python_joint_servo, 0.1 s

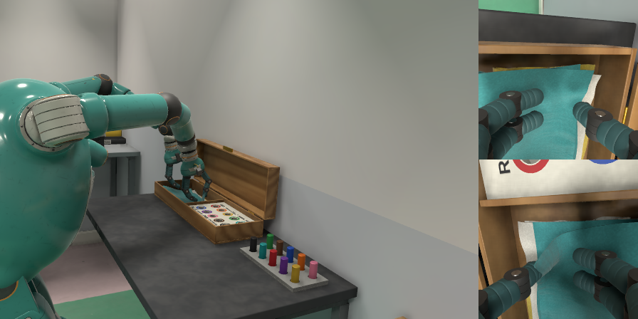R joints 116 3 -113 50 -73 57 70, 563 133 56, 28 1 -96, -96 1 -28, 26, tips 0 -22 146, 12 21 147, -12 21 147. L joints 101 71 -106 95 -93 49 47, 565 311 61, 28 -1 -96, 96 -1 28, 26, tips 0 22 145, 12 -21 146, -12 -21 147. Torso joints 461. Base. Camera -85 -1286 508, 49 85 -19, 87 -48 6
right.servo_j([2.017, 0.051, -1.965, 0.876, -1.267, 0.988, 1.215])
right.gripper.move(0.026)
right.move_thumb(0.000, -0.022, 0.146)
right.move_index(0.012, 0.021, 0.147)
right.move_middle(-0.012, 0.021, 0.147)
left.servo_j([1.766, 1.241, -1.854, 1.651, -1.622, 0.852, 0.826])
left.gripper.move(0.026)
left.move_thumb(0.000, 0.022, 0.145)
left.move_index(0.012, -0.021, 0.146)
left.move_middle(-0.012, -0.021, 0.147)
torso.move(0.461)
base.move(0.000, 0.000, 0.000)

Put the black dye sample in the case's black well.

right.servo_j([2.042, 0.067, -1.959, 0.899, -1.267, 0.996, 1.225])
right.move_thumb(0.000, -0.022, 0.145)
right.move_middle(-0.012, 0.022, 0.146)
left.servo_j([1.783, 1.257, -1.845, 1.664, -1.620, 0.868, 0.824])
left.move_index(0.012, -0.022, 0.147)
